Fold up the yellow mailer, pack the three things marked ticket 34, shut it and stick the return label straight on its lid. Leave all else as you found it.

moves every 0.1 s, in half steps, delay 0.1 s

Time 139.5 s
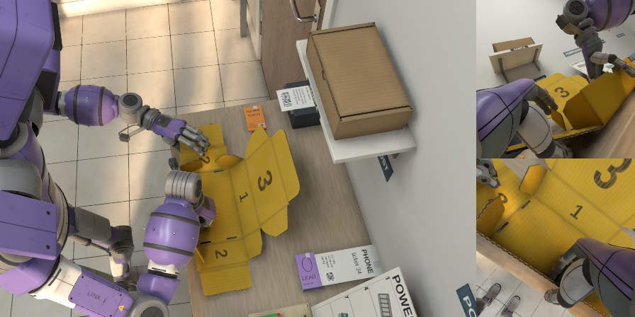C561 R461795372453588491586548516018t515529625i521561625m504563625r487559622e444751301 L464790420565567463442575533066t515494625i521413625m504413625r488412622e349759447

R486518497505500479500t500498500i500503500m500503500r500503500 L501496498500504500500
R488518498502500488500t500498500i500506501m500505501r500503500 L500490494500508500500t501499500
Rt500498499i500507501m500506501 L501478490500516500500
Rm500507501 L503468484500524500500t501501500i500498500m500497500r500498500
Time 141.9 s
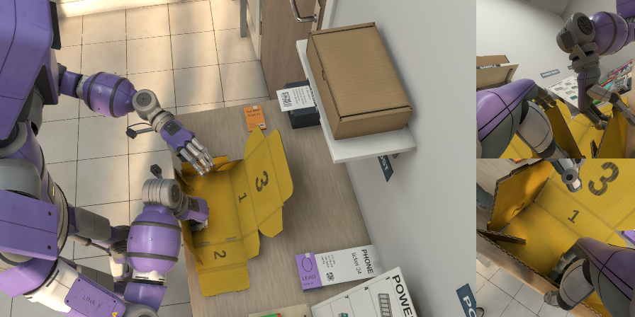C561 R460797372468595495593532517019t515527625i520560624m504562624r487561621e439752296 L467776400550567446455574550094t513510623i521401625m503401625r487400622e365755462

Rm500504502 L501502498t508486503
L499504508t508486503
L495508526t508485502e490500499
L490516549498500499500t506487502
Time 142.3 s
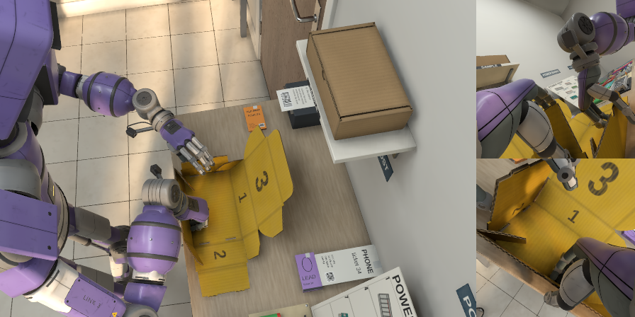C561 R460797372468595495593532517020t515527625i520560624m504562624r487561621e439752296 L467777401550567446455574550090t516506625i521401625m503401625r487400622e365755461

L489524562503496499500
L492532554511484498500t501497500
L488532534516476497500t497504499i500504500m501504500r500503500
L459522515515480499500t495507499i500509500m501510500r500509500
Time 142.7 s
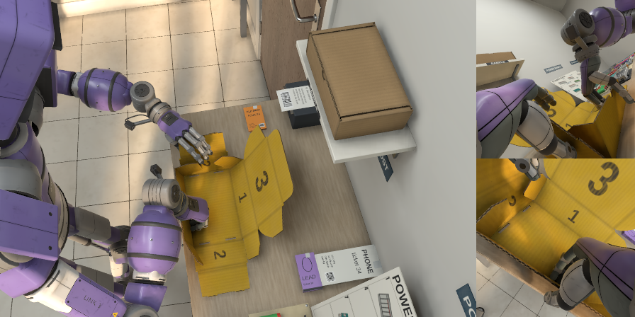C561 R460797372468595495593533517019t515527625i520560624m504562624r487561621e439753296 L465782412554569452453572551079t520495626i521401625m504401625r487400622e360754461

L437506506510490501500t496507499i500511500m500512500r500511500
L446488503507508511500i500511500m500512500r500511500e471450543
L473474504504522520500t499503499i500511500m500511500r500511500e523440580
L491468508502532524500t499492500i500502500m500501500r500505500e556436591
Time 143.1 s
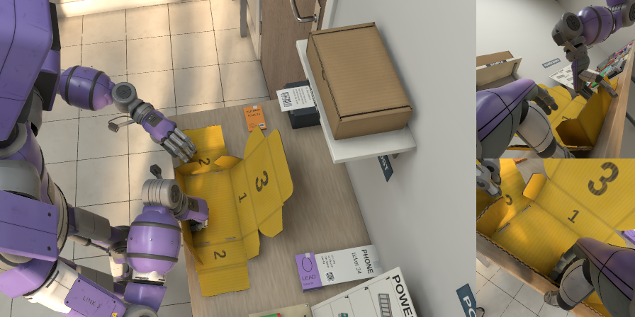C561 R460797372468595495593533517020t515527625i521561624m504563624r487561621e440753296 L455782414553574458449567554073t516502625i521415626m504415625r488413622e349749462

L494470506502532526500t499500500i500501500m500501500r500501500
L496468507502530524500t500496500i500503500m500502500r500503500
L496468505504530527500t500493500m500504500
L499470504505526529500t500490500
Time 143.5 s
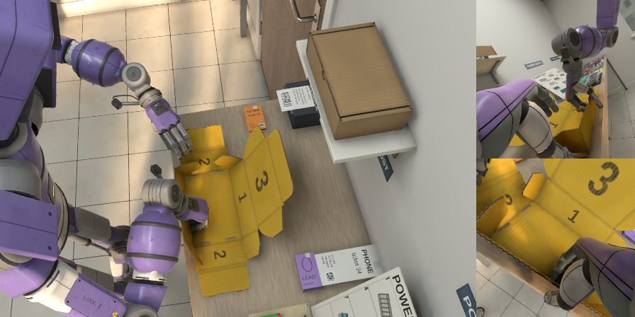C561 R460797372468595495593533517019t515527625i520560624m504562624r487561621e439752296 L453776414529582451451557566065t515499625i521419626m504419625r488418622e360737478

L502474501509518529500t500490500
L504484495512500525500t500493500i500506500m500503500
L506494487516482522500t500501500i500500499m500501500
L508502484517472518500t500498500i500499500
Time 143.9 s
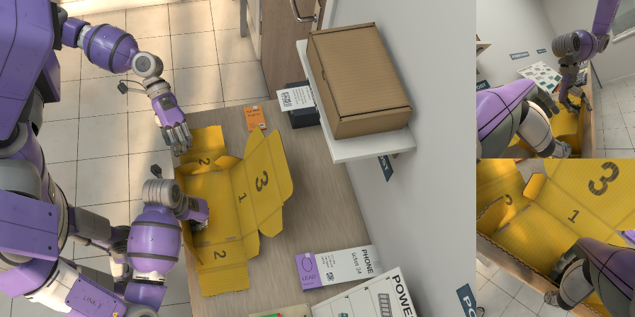C561 R460797372468594495593533517019t515527625i520560624m504562624r487561621e439752296 L452772414509589455447542573050t515488625i521424626m504422625r488420622e371729485

L508502482518468517500t500498500m500499500
L508502482516468516500
L510502482516468516500
L511504485518468515500
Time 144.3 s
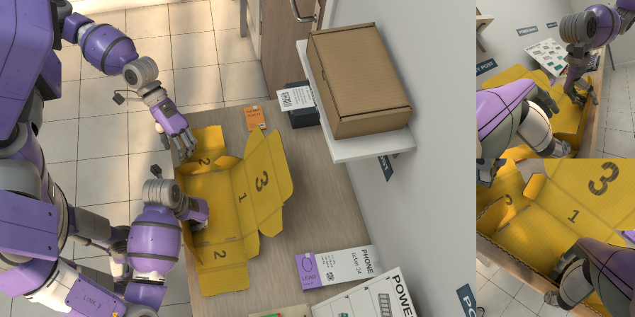C561 R460797372468594495593533517019t515527625i520560624m504562624r487561621e439752296 L454773411506595468428526564050t515487625i521421626m504421625r488420622e375725487

L511506485518466515500
L513506486518466515500
L511504485518468515500
L511504487518470515500
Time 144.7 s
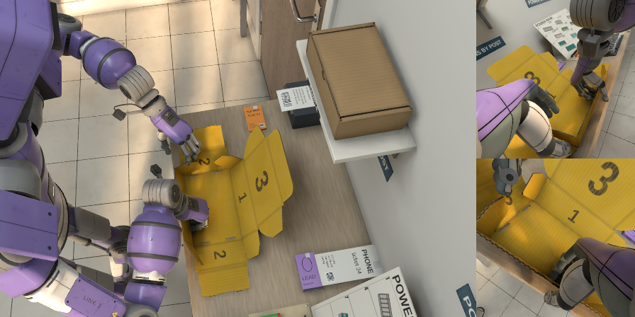C561 R460797372468594495593533517019t515527625i520560624m504562624r487561621e439752296 L456774408501598481413510548050t515486625i521421626m504421625r488420622e379735482

L509504486514474513500
L508502490509482510500
L504500495507490504500
hold
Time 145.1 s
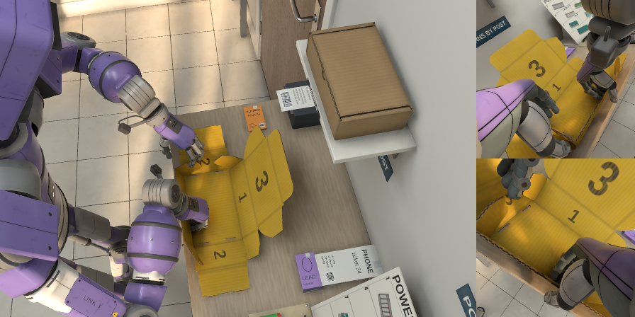C561 R460797372468594495593533517019t515527625i520560624m504562624r487561621e439752296 L457774406495599489406499534050t515486625i521421626m504421625r488420622e387744474

L500502500502498501500
hold
hold
R491514497498500499500t500501500i500503501m500502501
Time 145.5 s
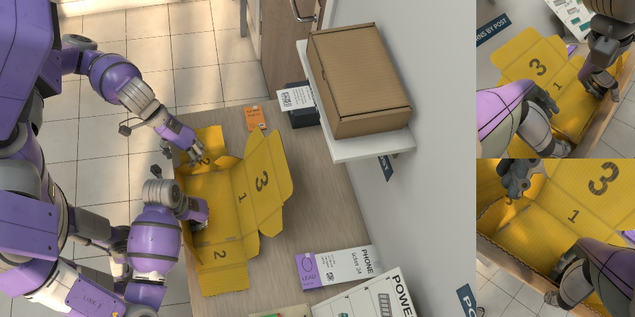C561 R460797372468594495593533517019t515527625i520560624m504562624r487561621e439752296 L457775406495599491405499532050t515486625i521421626m504421625r488420622e388746473

R487514495500500494500t500501500i500501500m500501500
R485514495499502489500t500499500r500501500
R481510494500502487500
R477492492500502487500t500499500i500501501m500501501r500502500
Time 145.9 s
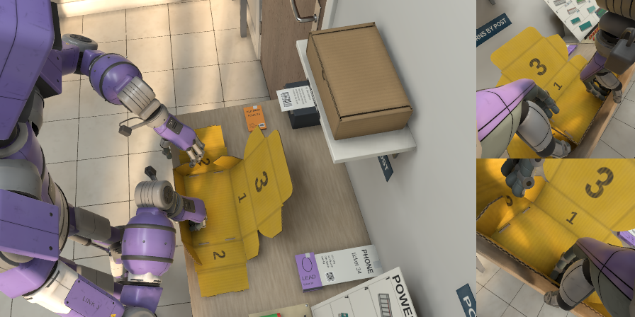C561 R459797372475597496595525516021t515526625i520561623m504563623r487561621e438753295 L457775406495599491405498532050t515486625i521421626m504421625r488420622e388746473

R477470494500500487500t500498500i500502501m500502501r500502500
R486432497501500490500t500494500i500507501m500507501r500508500
R500410494501498490500t500503499i500505501m500500501r500497500e528482503
R528424467499486491500t500503500m500497501
